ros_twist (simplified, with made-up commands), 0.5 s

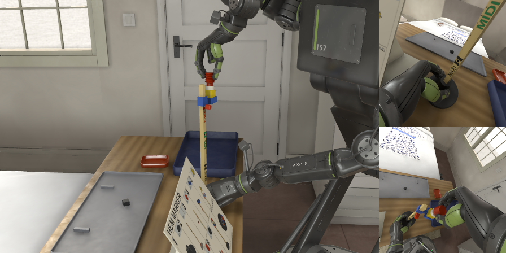R 352 -215 400, 3 4 -100, 27 -96 -3, 21, tips 16 28 124, 24 63 125, 7 64 125, -10 43 56, -22 42 51. L 398 -186 34, -4 -79 -61, -100 5 1, 29, tips 14 -25 124, 23 -68 125, 7 -70 125, -10 -43 56, -22 -42 51. Base. Camera 1097 785 712, -52 -78 -35, -83 56 -3

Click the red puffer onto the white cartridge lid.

right_twist: {linear: {x: -0.001, y: 0.001, z: 0.011}, angular: {x: 0.00, y: 0.00, z: 0.00}}
right_gripper: {position: 0.028}
right_thumb: {thumb_x: -0.006, thumb_y: -0.078, thumb_z: 0.029}
right_index: {index_x: 0.006, index_y: 0.040, index_z: 0.012}
right_middle: {middle_x: 0.003, middle_y: 0.045, middle_z: 0.016}
right_ring: {ring_x: 0.000, ring_y: 0.000, ring_z: 0.000}
right_little: {little_x: 0.000, little_y: 0.000, little_z: 0.000}
left_twist: {linear: {x: 0.001, y: -0.001, z: -0.001}, angular: {x: 0.00, y: 0.00, z: 0.00}}
left_gripper: {position: 0.014}
left_thumb: {thumb_x: 0.000, thumb_y: 0.000, thumb_z: 0.000}
left_index: {index_x: 0.000, index_y: 0.000, index_z: 0.000}
left_middle: {middle_x: 0.000, middle_y: 0.000, middle_z: 0.000}
left_ring: {ring_x: 0.000, ring_y: 0.000, ring_z: 0.000}
left_little: {little_x: 0.000, little_y: 0.000, little_z: 0.000}
cmd_vel: {linear: {x: 0.000, y: 0.000}, angular: {z: 0.000}}
